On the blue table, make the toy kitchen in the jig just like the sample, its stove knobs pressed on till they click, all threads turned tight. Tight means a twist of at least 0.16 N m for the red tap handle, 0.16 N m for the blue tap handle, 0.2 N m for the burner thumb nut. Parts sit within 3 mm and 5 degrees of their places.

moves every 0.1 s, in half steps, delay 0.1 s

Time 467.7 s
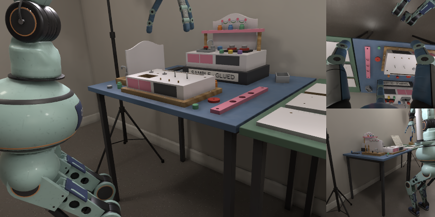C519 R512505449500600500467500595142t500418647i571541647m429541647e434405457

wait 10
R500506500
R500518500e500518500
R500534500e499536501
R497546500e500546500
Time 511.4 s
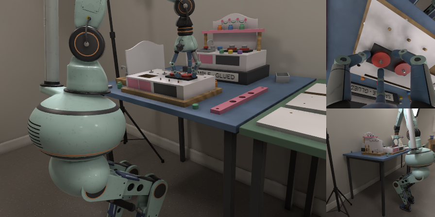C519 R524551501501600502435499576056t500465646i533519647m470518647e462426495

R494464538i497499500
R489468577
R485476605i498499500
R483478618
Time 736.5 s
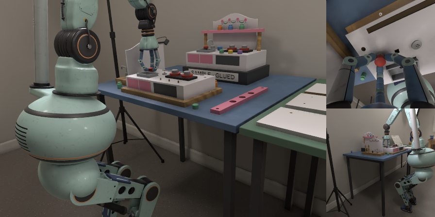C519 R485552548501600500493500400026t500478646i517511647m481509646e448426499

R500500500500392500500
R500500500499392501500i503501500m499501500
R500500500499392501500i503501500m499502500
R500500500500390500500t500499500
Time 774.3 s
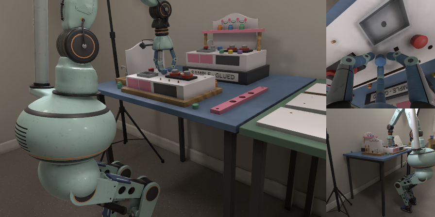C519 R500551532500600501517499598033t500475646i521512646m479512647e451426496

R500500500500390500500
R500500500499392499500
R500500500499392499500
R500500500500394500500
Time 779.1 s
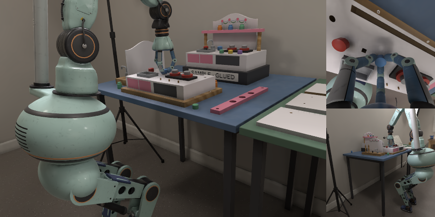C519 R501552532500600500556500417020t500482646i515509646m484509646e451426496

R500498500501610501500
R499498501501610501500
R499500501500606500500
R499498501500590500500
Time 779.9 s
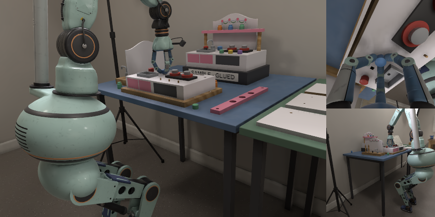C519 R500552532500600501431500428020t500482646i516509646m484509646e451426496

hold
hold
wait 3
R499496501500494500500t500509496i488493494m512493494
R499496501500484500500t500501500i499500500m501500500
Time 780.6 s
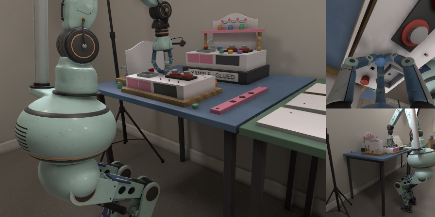C519 R500552532500600501431500428020t500482646i516509646m484509646e451426496

R501498501500462500500t500498500i502501500m498501500
R500498500500436500500t500496500i503501500m497502500
R500500500500410500500
R500500500500392500500
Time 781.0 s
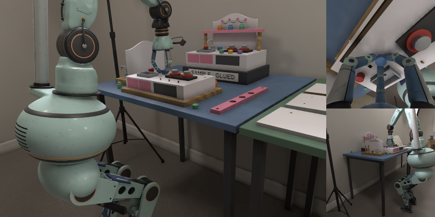C519 R500551532500600500454500411025t500479646i518511647m482510647e451426496

R500500500499386499500i502501500m498502500
R500500500500384497500t500499500
R500500500501380499500m498501500
R500500500500382500500t500498500
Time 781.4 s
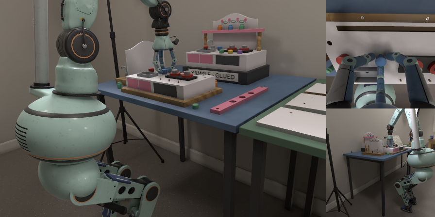C519 R500551532500600500536500407030t500477646i520512647m480512647e451426496

R500500500500386500500i501500500
R500500500500386500500
R500500500499382499500
R500500500499384499500
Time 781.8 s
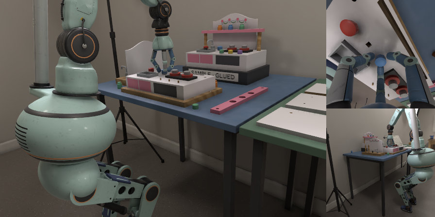C519 R500551532500600501595500470033t500475646i521512647m479512647e451426496

R500500500500382500500
R500500500500384500500
R500500500500384500500
R500500500500382500500
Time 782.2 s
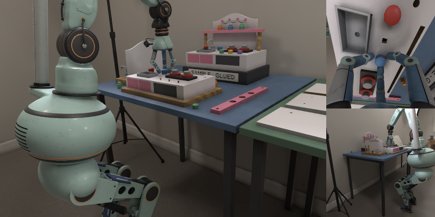C519 R500551532500600501584500554033t500475646i521512647m479512647e451426496

R500500500499382499500
R500500500499382499500
R500500500500384500500
R500500500500384500500
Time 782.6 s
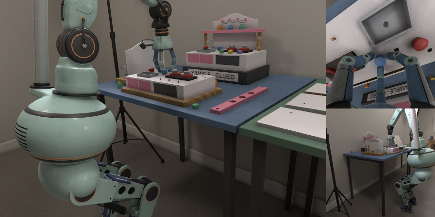C519 R500551532500600500511500599033t500475646i521512647m479512647e451426496

R500500500501384499500
R500500500501382499500
R500500500499384499500
R500500500499386499500
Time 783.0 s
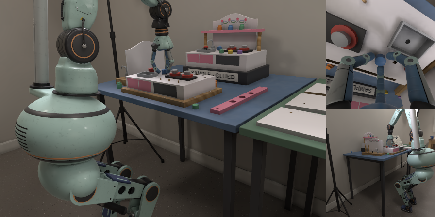C519 R500551532500600501430499571033t500475646i521512647m479512647e451426496

R500500500500384500500
R500500500500388500500
R500500500501406499500
R500500500501428499500
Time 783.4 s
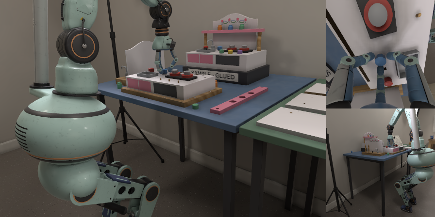C519 R500551532499600500400499493033t500475646i521512647m479512647e451426496

R500500500500460500500
hold
R500500500500498500500
hold
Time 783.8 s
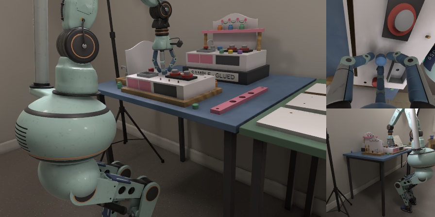C519 R500551532499600500408500460033t500475646i521512647m479512647e451426496

hold
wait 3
R500502500
hold
hold
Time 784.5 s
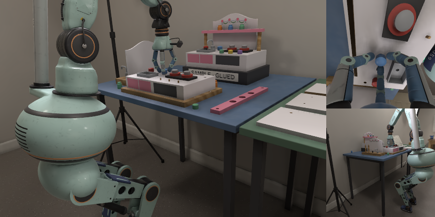C519 R500552532499600501408500460033t500475646i521512647m479512647e451426496

hold
R500500500500506500500t500504501i495498500m504498500
R500500500500514500500
R500500500500530500500t500504500i495497500m504498500
R500500500500550500500t500506500i495497500m505498500
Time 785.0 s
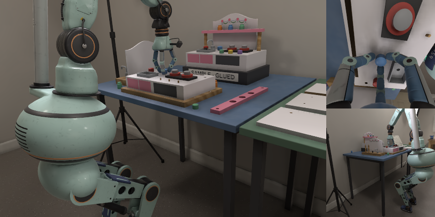C519 R500552532499600501407500465027t500478647i519511647m481511647e451426496

R500500500500578500500i499500500m504497500
R500500500500598500500t500501499i497499498m501499499
R500500500499606501500t500508495i487493493m510494494
R500500500499608501500t500515492i479488488m518489489
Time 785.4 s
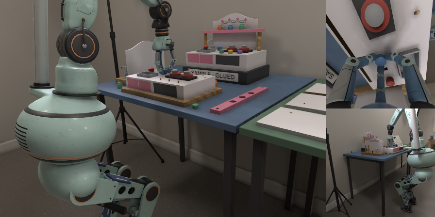C519 R501552532500600501402500519023t500481648i518510647m484510647e451426496

R500500500500608500500t500520490i475486484m523486485
R500498500500608500500
R500498500501612501500i476487485
R500498500501610501500
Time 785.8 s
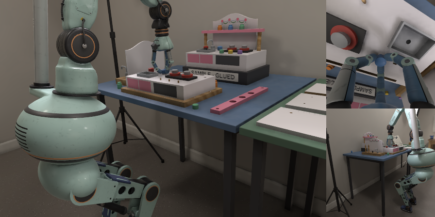C519 R501552532500600500447500585020t500482646i516509646m485509646e451426497

R500498500500608500500
R500498500500612500500
R499498501501610501500
R499498501501610501500
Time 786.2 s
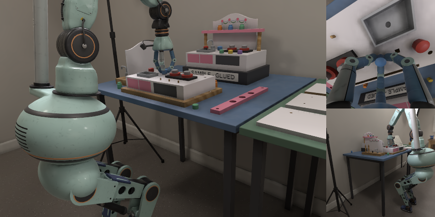C519 R501552532500600500527500596020t500482646i516509646m485509646e451426496

R500498500500610500500
R500498500500608500500
R499498501501610501500
R500498500501610501500
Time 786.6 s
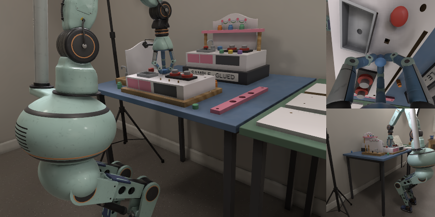C519 R501552532500600500589500545020t500482646i516509646m485509646e451426496

R500498500501610501500
R499498501500608500500
R500498503500610500500
R500498503501610501500
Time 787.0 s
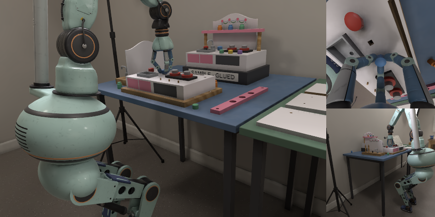C519 R501552532500600500593500464020t500482646i516509646m485509646e451426496

R500498500501608501500
R500498500500608500500
R500498503500612500500
R501498501500612500500
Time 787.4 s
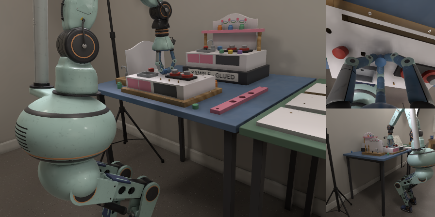C519 R500552532500600500537500407020t500482646i516509646m485509646e451426496

R500498500501610501500
R500498500501606501500
R500498500500592500500
R500498503499570501500
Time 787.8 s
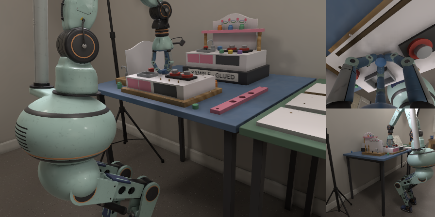C519 R501552532500600501457501410020t500482646i516509646m485509646e451426496

R501498501500538500500
R500498500500512500500
hold
Rt500515492i480487488m519488488
